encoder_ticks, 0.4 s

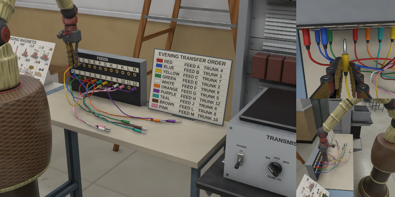R joints -29 41 18 76 -1 43 20, 641 329 203, 3 0 -100, 16 -99 1, 12. Torso joints 425. Base. Camera -638 -1324 803, 70 62 -36, 66 -75 -1
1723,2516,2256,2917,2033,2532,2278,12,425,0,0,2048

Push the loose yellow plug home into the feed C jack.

1722,2550,2253,2886,2039,2528,2275,0,425,0,0,2048
